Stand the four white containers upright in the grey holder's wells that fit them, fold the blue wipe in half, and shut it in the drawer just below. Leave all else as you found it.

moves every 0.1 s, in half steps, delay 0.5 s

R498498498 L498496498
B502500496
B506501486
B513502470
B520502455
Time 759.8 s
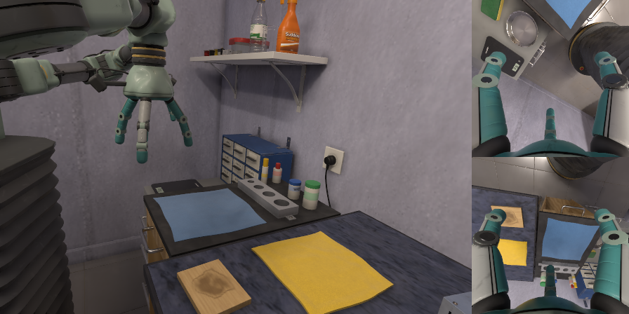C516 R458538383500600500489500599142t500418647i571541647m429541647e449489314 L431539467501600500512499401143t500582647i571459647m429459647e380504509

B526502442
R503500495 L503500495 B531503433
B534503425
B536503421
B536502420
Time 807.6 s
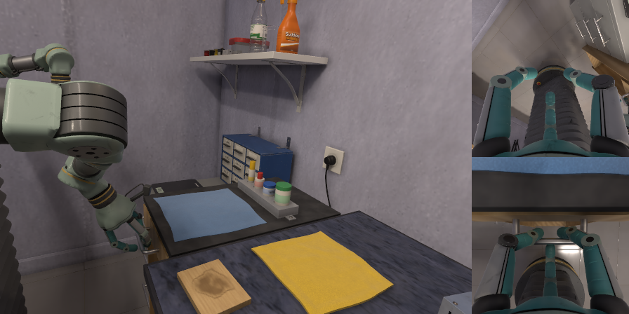C516 R441611407543588522502524403023t500480647i518509647m484509647e448521344 L345557500500600500594500535050t500533647i528484647m472484647e278513486

R393492441483498531500t500508496i488497494m517490489e500506500
R395492442483500531500t500506497i490498496m514492491
R398492444483500531500t500504498i493500497m511493493
R415494453486500527500t500502499i496501499m509495495
R435494464489500520500t500499500i499503500m506497496
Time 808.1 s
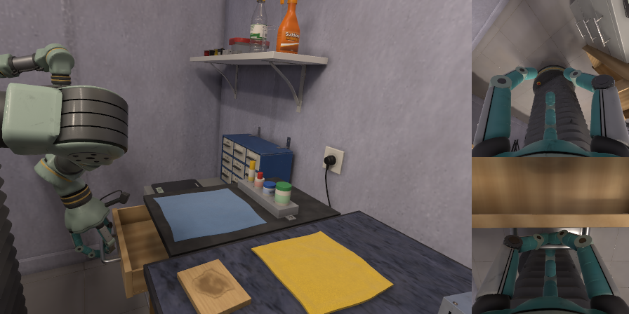C516 R421612397525596513498514401001t500491642i506500640m490506644e448522343 L345557500500600500594500535050t500533647i528484647m472484647e278513486

R462494478t500497501i502505502m502499498
R480494487497500507500t500496502i504506503m500500499
hold
Rt500500501i500504501
hold
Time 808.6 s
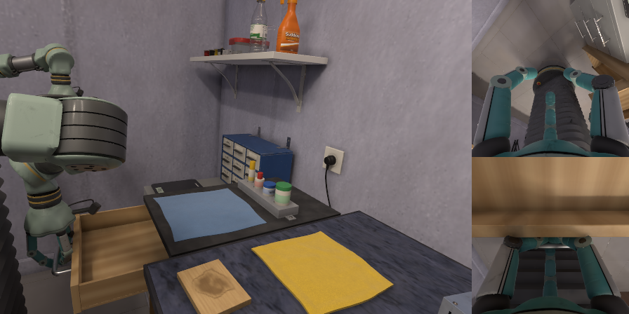C516 R400612386504600502497502400003t500490643i507500642m490506645e448526343 L345557500500600500594500535050t500533647i528484647m472484647e278513486

R500498498t500502499m502499499
Rt500498500i501503501m499500501 L509498490t500508500i507496500m493496500
Rt500484502i513510503m487508503 L523502480t500516500i514492500m486492500
R500486498t500475502i527518502m473515502 L548506462500498500500t500516500i514492500m486492500
R500468498t500473501i529518501m471517501 L574512445500496502500
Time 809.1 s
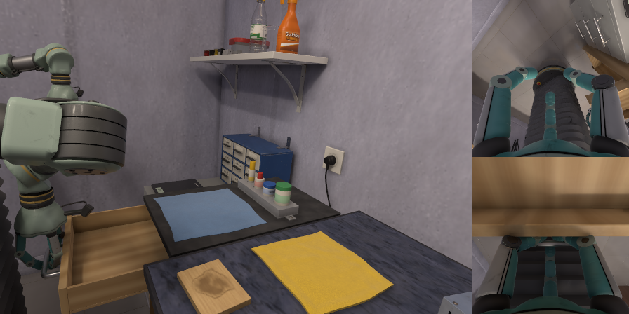C516 R397612384500600500496500400011t500485646i512504645m488507645e448527343 L345557500500600500594500535050t500533647i528484647m472484647e278513486

R500438500t500473498i522513499m479512499 L596516430
R500410498t500483498i516508498 L609520421500496502500
R508392499500502500500t500494499i511504498 L614520416500496502500
R518392497500506500500i507502499 L616520414500496502500
R538410498498518500500i500499500 L616518414500496502500
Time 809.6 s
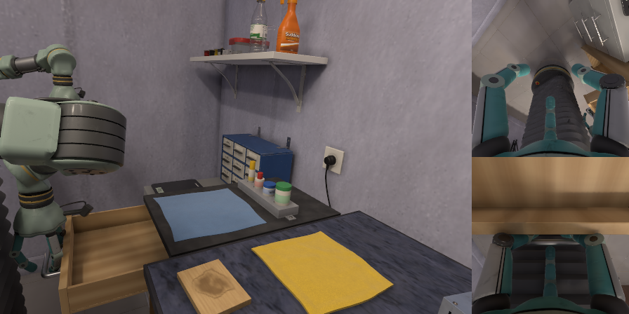C516 R397611383500600500497500400049t500467648i527516648m472516648e448527343 L349557496500600500594500535079t500548647i541477647m460477647e280514487

R565436499498532500500t500501500i497498501 L616520414500496500500
R589458501498542502500i496498501 L616520416500496500500e636516492
R602472502498548502500 L614522416500496502500
R608476501498548502500 L614520416500496502500e634500476
R606478501498550500500 L614520416500496500500
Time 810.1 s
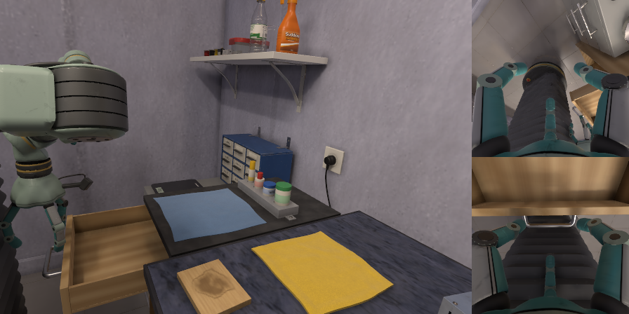C516 R398593384500600500494500400088t500449646i548527646m456525647e449515341 L372562481499600500592501538084t500550647i543475647m457475647e304521493

R606478503498550500500 L614520416500496500500
R605482507498550500500 L616520416500496500500
R602486514498548500500 L614522416500494500500e628504440
R598492518498548500500 L614524416
R593498525498548500500 L608530419500496500500
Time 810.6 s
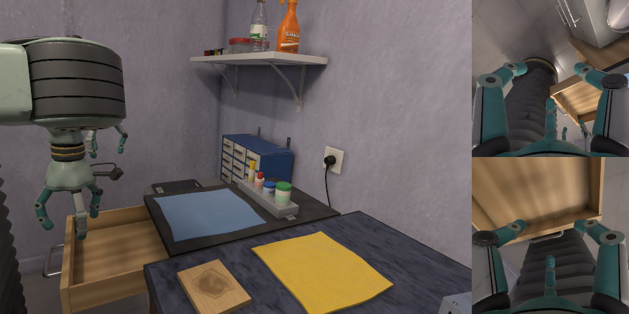C516 R417585384498600499465498406085t500449646i544525647m456525647e453508328 L396567463497600499591503541084t500550647i543475647m457475647e333524491

R588502532498548500500 L601534423500496500500
R583506537498546500500 L589542427500496500500
R577506538498542500500 L580546432
R564506532498536500500 L566544443500498498500
R549504524500526498500 L549536455500498498500
